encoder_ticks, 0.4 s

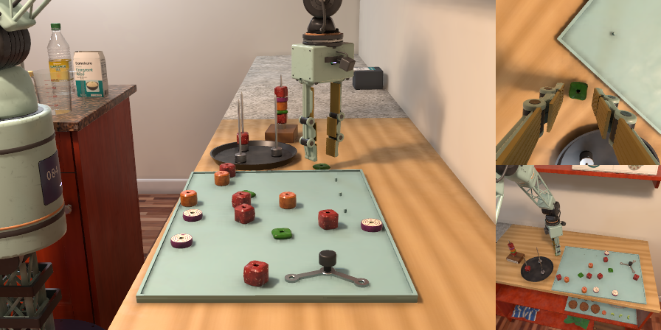R joints 6 44 99 0 37 49, 827 -88 932, 0 0 -100, -82 -57 0, 49. Torso joints 159. Base. Camera 745 -1412 1308, -7 95 -30, 100 6 -3
2119,2552,3175,2045,2467,2607,49,159,0,0,2048

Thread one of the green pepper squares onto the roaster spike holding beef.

2119,2571,3180,2045,2441,2607,49,159,0,0,2048
